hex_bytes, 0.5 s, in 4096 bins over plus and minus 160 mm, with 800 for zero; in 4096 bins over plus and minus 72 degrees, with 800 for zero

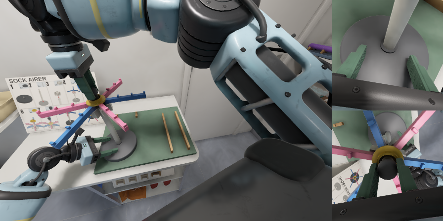R -230 191 291, 0 100 0, 21 0 -98, 30. L -255 464 269, 61 57 55, 67 0 -74, 70. Base. Head -26 43. Camera 524, 0 68 73, 100 0 0

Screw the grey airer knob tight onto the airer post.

7F78027F780D7FF49796A8008008008008008005D1800800800800800
